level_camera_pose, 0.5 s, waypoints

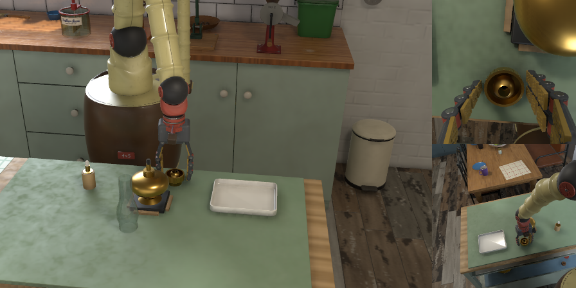R -106 870 1402, 0 100 0, -100 0 -3, 71. Camera 914, 1 48 88, 100 -2 0
R474718601500600500400500497071

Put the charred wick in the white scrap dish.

R471695597500600500400500499034
